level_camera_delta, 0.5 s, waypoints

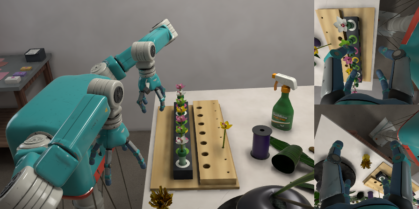R -151 559 715, 0 100 0, 20 0 98, 126, tips 0 -73 123, 72 0 123, 0 72 123, -72 0 123. L -59 589 1091, 8 100 2, -74 7 -67, 74, tips 0 44 123, 44 0 123, 0 -44 123, -44 0 123. Base. Camera 869, -4 47 88, 100 7 0

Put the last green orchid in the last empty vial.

R500500500 L472488502500500501501t500500500i500500500m500500500r500500500 B500500500
